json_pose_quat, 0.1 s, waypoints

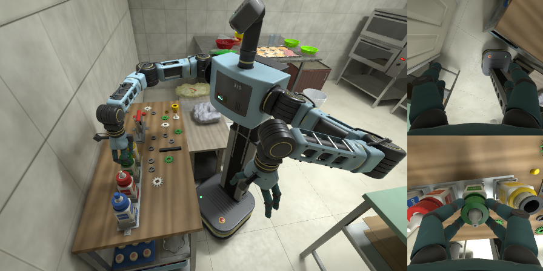R 573 -145 1018, 0 0 -100, -57 -82 0, 33, tips 19 -24 130, 19 24 130, -19 24 130, -19 -25 131. L 362 341 1140, 0 0 -100, 0 -100 0, 112, tips 19 66 131, 19 -66 131, -19 -66 131, -19 66 131. Base. Camera 685 458 1628, -51 -55 -66, -76 65 5
{"right": {"position": [0.573, -0.145, 1.018], "rotation": [0.001, -0.953, 0.302, 0.002], "gripper": 0.033, "thumb": [0.019, -0.024, 0.130], "index": [0.019, 0.024, 0.130], "middle": [-0.019, 0.024, 0.130], "ring": [-0.019, -0.025, 0.131]}, "left": {"position": [0.362, 0.341, 1.140], "rotation": [0.000, 1.000, 0.000, -0.001], "gripper": 0.112, "thumb": [0.019, 0.066, 0.131], "index": [0.019, -0.066, 0.131], "middle": [-0.019, -0.066, 0.131], "ring": [-0.019, 0.066, 0.131]}, "base": [0.000, 0.000, 0.000]}

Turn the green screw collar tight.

{"right": {"gripper": 0.034, "thumb": [0.019, -0.026, 0.130], "index": [0.019, 0.026, 0.130], "middle": [-0.019, 0.026, 0.130], "ring": [-0.019, -0.027, 0.130]}, "left": {"rotation": [0.000, 1.000, 0.000, 0.000]}}
